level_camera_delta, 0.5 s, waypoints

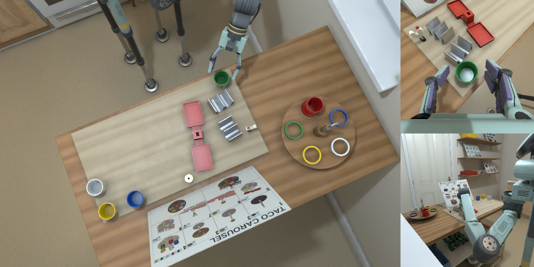R 84 1021 405, -24 75 -61, -93 0 37, 75. Base. Camera 1120, 0 99 17, 100 0 0

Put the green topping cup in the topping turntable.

R498535493501500500500 B500500500
